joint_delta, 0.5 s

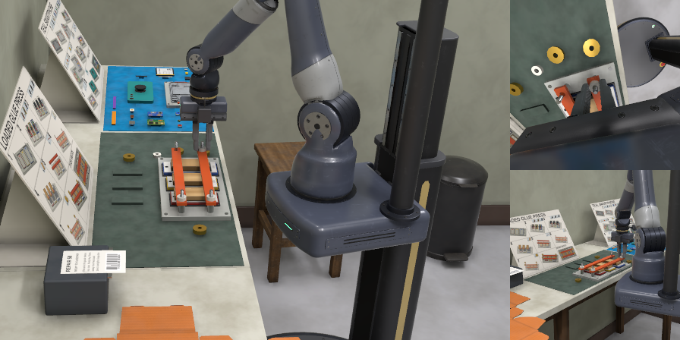R joints 51 27 113 0 41 -128, 265 -257 57, -1 1 -100, -97 24 1, 19. Torso joints 513. Base. Camera 871 1488 900, -36 -82 -44, -93 36 7

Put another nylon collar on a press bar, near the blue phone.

R500500500500500500515 B500500500
